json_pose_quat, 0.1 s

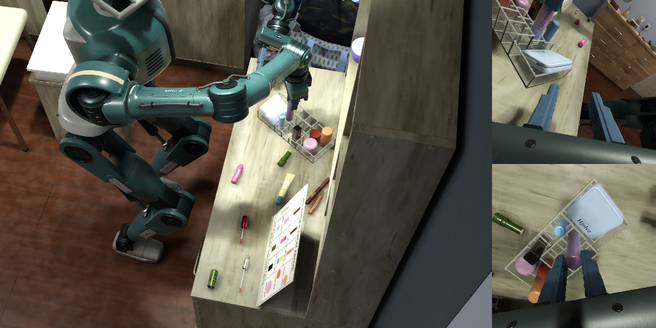R 481 38 114, 1 0 -100, -42 91 0, 19. L 388 160 77, -7 -94 -34, -90 -9 44, 39. Base. Camera 556 -1139 1722, -9 51 -86, 98 18 1
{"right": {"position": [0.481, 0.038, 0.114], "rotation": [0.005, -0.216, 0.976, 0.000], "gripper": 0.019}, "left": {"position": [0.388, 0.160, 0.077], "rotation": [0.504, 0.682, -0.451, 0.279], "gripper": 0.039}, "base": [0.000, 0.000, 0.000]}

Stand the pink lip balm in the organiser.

{"right": {"position": [0.481, 0.038, 0.111], "gripper": 0.000}}
